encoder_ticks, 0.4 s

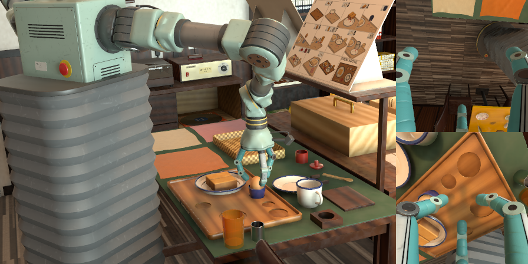R joints 68 87 -113 123 -137 64 40, 254 -443 111, 1 0 -100, -98 20 -1, 52, tips 0 -34 146, 29 17 147, -30 17 146. L joints 112 64 -85 113 -124 140 -91, 392 343 484, 0 0 -100, 0 -100 0, 142, tips 0 82 147, 71 -41 147, -71 -41 147. Torso joints 503. Base. Camera -961 -1205 702, 75 60 -30, 61 -79 -6
2823,3041,767,3450,490,2774,2503,52,0,-34,146,29,17,147,-30,17,146,3327,2781,1084,3339,635,3642,1011,142,0,82,147,71,-41,147,-71,-41,147,503,0,0,2048

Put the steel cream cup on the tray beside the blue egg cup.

2793,3176,724,3465,499,2677,2517,52,0,-33,146,30,17,147,-30,17,147,3327,2781,1083,3339,635,3641,1011,142,0,82,147,71,-41,147,-71,-41,147,504,0,0,2048
